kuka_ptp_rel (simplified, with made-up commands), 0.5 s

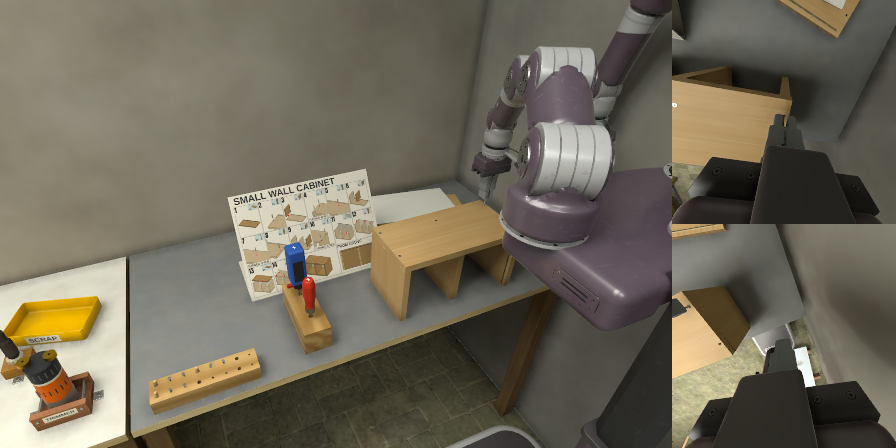R joints 15 31 18 115 0 16 -3, 384 -274 1123, -1 0 -100, -20 -98 0, 0. L joints -33 61 33 39 0 46 34, 495 -92 1030, 0 0 -100, 1 -100 0, 6. Torso joints 961. Base. Camera -327 683 1659, 77 -29 -57, -36 -93 -2

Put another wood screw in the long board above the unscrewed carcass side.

R: PTP_REL {A1 0.02, A2 0.11, A3 -0.04, A4 -0.14, A5 0.01, A6 0.10, A7 -0.03}
L: PTP_REL {A1 -0.04, A2 2.40, A3 -0.77, A4 -1.33, A5 0.00, A6 -0.27, A7 0.03}
L: GRIP(0.0)
